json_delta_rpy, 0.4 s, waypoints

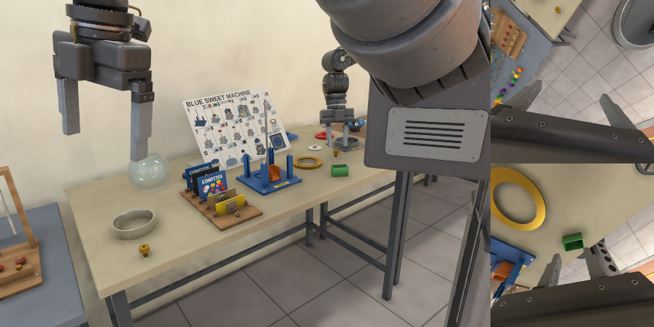R 299 -442 107, -14 28 -95, -90 -44 0, 43. L 423 401 382, 19 9 -98, -98 1 -19, 110. Base. Camera 70 676 497, 44 -82 -37, -89 -45 -7

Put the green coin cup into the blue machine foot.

{"right": {"position": {"x": -9.3, "y": 17.5, "z": -35.3}, "rotation": {"roll": 0.0, "pitch": 0.1, "yaw": 0.1}, "grip": 0.15}, "left": {"position": {"x": -0.3, "y": 0.5, "z": 0.1}}, "base": {"forward": 0.2, "left": 0.0, "turn_left": 0.0}}
